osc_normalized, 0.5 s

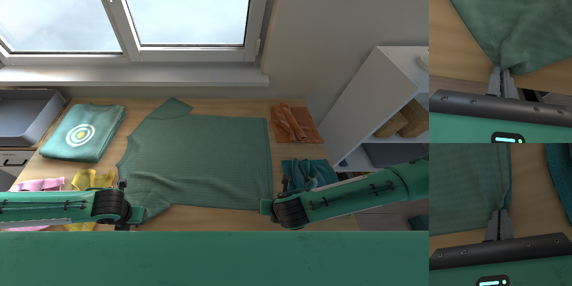R 331 -204 767, 35 -1 -94, -7 -100 -2, 3. L 274 280 766, 1 -1 -100, 0 -100 1, 4. Base. Head 0 54. Camera 125 0 1461, 58 0 -81, 0 -100 0

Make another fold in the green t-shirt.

[0.032, -0.002, 0.067, 0.010, 0.102, 0.001, 0.91, 0.053, -0.003, 0.146, 0.007, 0.061, -0.009, 1.00, 0.000, 0.000, 0.000, 0.000, 0.000]
